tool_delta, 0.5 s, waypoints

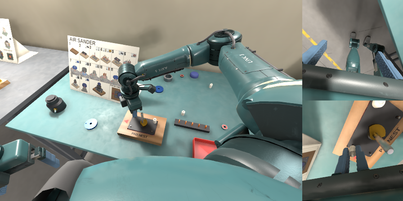R -79 457 336, -1 100 0, 43 1 -90, 15. L -318 373 71, 0 100 -1, 87 0 50, 110. Base. Head -30 48. Camera 526, 0 74 67, 100 0 0

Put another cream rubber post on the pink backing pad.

R501501512500500500485 L500500500
